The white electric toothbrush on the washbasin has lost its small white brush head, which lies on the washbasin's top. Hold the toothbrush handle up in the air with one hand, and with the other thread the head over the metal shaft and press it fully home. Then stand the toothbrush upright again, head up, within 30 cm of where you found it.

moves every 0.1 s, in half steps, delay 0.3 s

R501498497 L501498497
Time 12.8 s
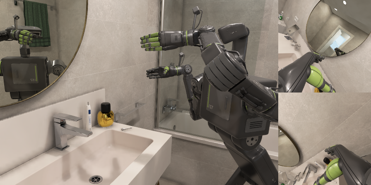C513 R527552584440512421421500561096t515488623i521606624m504606625r487607622l472604602e599619594 L516504495443519580582500558096t515512623i521394624m504394625r487393622l472396602e560524402

hold
Ri501500500r500489501l500498501
Ri502500500m501500500r500458494l502476507
Rm502500500r502437467l506446496
Rm502500500r503452448l507440467
Ri501500500l505464455
Rl501491466
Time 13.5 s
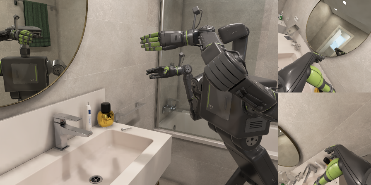C513 R527552584440512421421500561096t515488623i523605624m505606625r487574619l473587608e599619594 L516504495443519580582500558096t515512623i521394624m504394625r487393622l472396602e560524402

Rl500501485
Rt500501500m500499500r500500498l500501496
R492500491499496498500r500500496l500501498
R479506480495490496500i500498501
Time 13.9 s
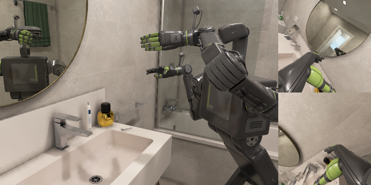C513 R527552584440512421421500561096t515488623i524605624m506606625r490540571l479538563e599619594 L516504495443519580582500558096t515512623i521394624m504394625r487393622l472396602e560524402

R465510465491484493500t500501501m500498500
R455512452490480492500t500503501i500497501m500499500
R447514438491476489500t500506502m500499500
R443514424492472486500t500518503i500493502m500494501r500501498l501500498
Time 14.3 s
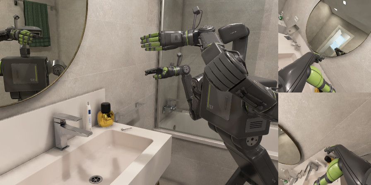C513 R524553581444511418418504556096t515489623i524605625m506605625r490540567l478539560e598619595 L516504495443519580582500558096t515512623i521394624m504394625r487393622l472396602e560524402

R447514415495470484500t500503500i500497500m500495500r500500499l501500500
R451512410497472483500t500506501i500496501m500495500r500500499l500500499
R456510407501472483500t501520500i499490501m500488500r500500498l500500498
R463510403506472483500t500504500i500499500m500497500r499500500l500499500
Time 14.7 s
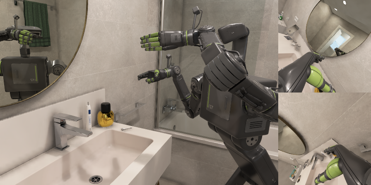C513 R513557566463510408409515538084t515501626i524599626m506601626r490540565l479539559e593616598 L516504495443519580582500558096t515512623i521394624m504394625r487393622l472396602e560524402

R468512400510474482500t500514499i500494500m500492499r500500499l500500499
R474514399513476483500t499488498i501503498m500501500r500500502l500500502
R481518402518480483500t500491498m500499500
R486522403524482481500t500491499i500501499m501500500
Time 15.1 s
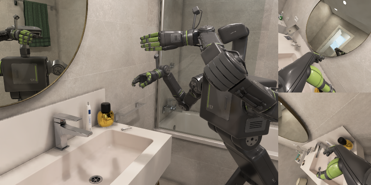C513 R504560545485516402406527519068t515510626i523593627m506593626r490540565l479539558e583607607 L515504495443519580582500558096t515512623i521394624m504394625r487393622l472396602e560524402

R491528410527484484500t500500499i500496500m500497500
R495532421530488484500t500503500m500496500
R498538434531492486500t500504500i500496500m500496500
R499540444534496487500t500504500i500496500m500496500e450330474
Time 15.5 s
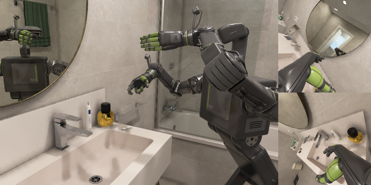C513 R500566524504531405408538509074t515503625i524593626m507591625r490540566l479539560e568585616 L515504495443519580582500558096t515512623i521394624m504394625r487393622l472396602e560524402

R499544456535500488500t500504500i500496500m500496500e450354455
R499546468534502491500t500504500i500496500m500496500e453384444
R496544481535504493500t500503500i500496500m500497500e459408443
R496544493536508495500t500501500i500500499m500499500
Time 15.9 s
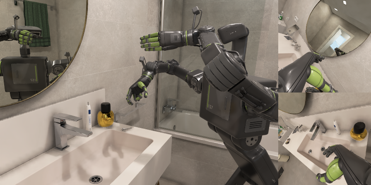C513 R499575511513552416412545514064t515508625i524587626m506586625r490540566l479539560e556548615 L515504495443519580582500558096t515512623i521394624m504394625r487393622l472396602e560524402

R493546504536510497500t501516498i499493499m500492498r500500498l500500498
R491544512534512498500t500504500i500495500m500496500r500500499l501500500
R489542521534514498500t500502500i500495500m500497500r500500501
R490542529532516499500t500508499i500495500m500495500r500500499l500500499
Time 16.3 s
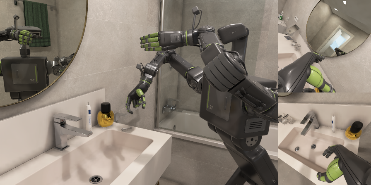C513 R498587508513572432415543530057t515511625i524584625m506582625r490540566l478539560e547526602 L515504495443519580582500558096t515512623i521394624m504394625r487393622l472396602e560524402

R489540537532516499500t500501500i500497500m500497500r500500501l500500501
R489536544532518502500t501515497i500492499m500492498r500500499l500500499e476486463
R488532549532520502500t499498500i501500500m500500501r500500501l500500501e476498475
R489530556530520503500t500510498i500495499m500495499r500500499l500500499e477512486
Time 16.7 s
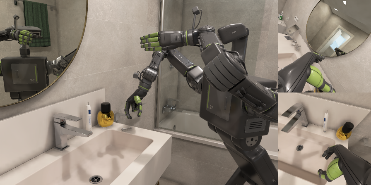C513 R495598514507587451420534549039t516522624i523576625m506575625r490540565l479539559e541517591 L515504495443519580582500558096t515512623i521394624m504394625r487393622l472396602e560524402

R489528560530520503500t499495502i500501501m500502501r500500501l500500501e479518492
R491524563530520503500t500507499i499496500m500496499r500500499l500500499e480524502
R493520562526520505500t500495501i500499501m500499501r500500501l500500501e484522500
R495516559524518505500t501509498i500496499m500495499r500500499l501500499e489510497
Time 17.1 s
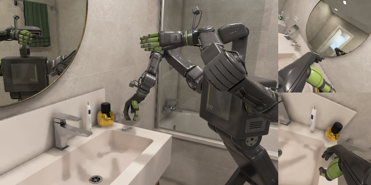C513 R491606527499596471428520566028t515528623i524571624m506571624r490540565l479539559e536516585 L515504495443519580582500558096t515512623i521394624m504394625r487393622l472396602e560524402

R499512549518514503500t500496501i500501500m500501501r500500501l501500501
R499506538514512503500t500505500i500497500m500498500r500500499l500500499
R501504525510508501500t499494502i500500501m500501501r500500501l500500501
hold
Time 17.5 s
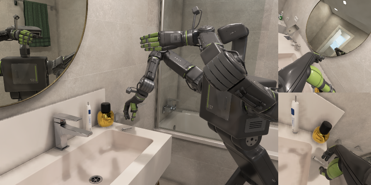C513 R489610541494599490438504578023t516530623i523569625m506568624r490540566l479539559e533520585 L515504495443519580582500558096t515512623i521394624m504394625r487393622l472396602e560524402

Rt500495500
Rt500498500
hold
hold
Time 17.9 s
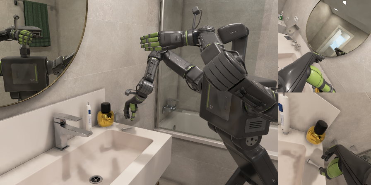C513 R488612546493600496442499581028t515526625i523569626m506569625r490540566l479539560e532520584 L515504495443519580582500558096t515512623i521394624m504394625r487393622l472396602e560524402

R503496498
R505494497
hold
hold
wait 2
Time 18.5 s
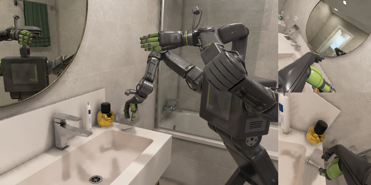C513 R489611545493600496442499581030t515524625i523569626m506569625r490540567l479539560e532520584 L515504495443519580582500558096t515512623i521394624m504394625r487393622l472396602e560524402

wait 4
R492506495
R482516490
R475524485501498502500
R468528482501496502500e472526480
R472530484e472530484
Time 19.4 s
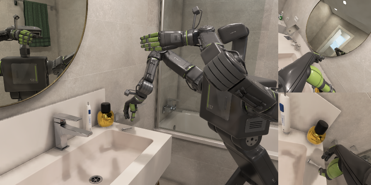C513 R487612545493600496442499581030t515524625i523569626m506569625r490540567l479539560e531520584 L515504495443519580582500558096t515512623i521394624m504394625r487393622l472396602e560524402

R479532489t500501500i500499500m500499500
R490526494
R499520498
R502510499
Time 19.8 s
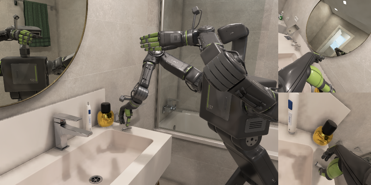C513 R481619541493600496440499580030t515524625i523569626m506569625r490540567l479539560e526525579 L515504495443519580582500558096t515512623i521394624m504394625r487393622l472396602e560524402

R503502498500498500500
hold
hold
hold
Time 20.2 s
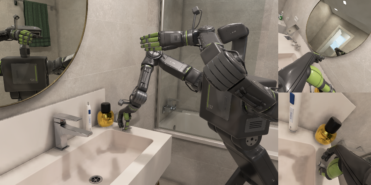C513 R480624541493600496440499580028t515525625i523568626m506568625r490540567l479539560e523528577 L515504495443519580582500558096t515512623i521394624m504394625r487393622l472396602e560524402

R502500499
R502504499
R502506499
R503506501
R503506501
